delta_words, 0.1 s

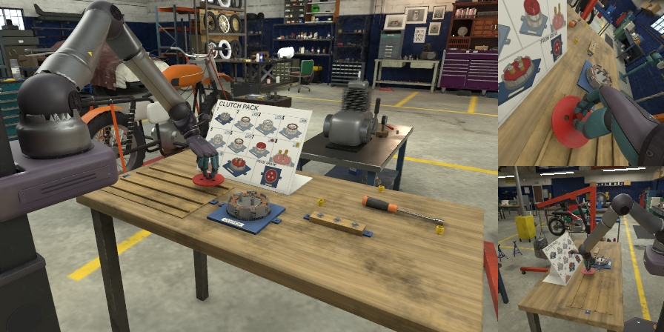R -141 432 1107, -2 100 -2, 79 0 -62, 9, tips 15 35 124, 24 59 125, 6 59 125, -10 42 56, -22 42 50. Base. Camera 489, 0 34 94, 100 0 0

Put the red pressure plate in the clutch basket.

R up 18 tipaway 0 close 9t502521492i498489496m499489495r500499500l501499500 B500500500
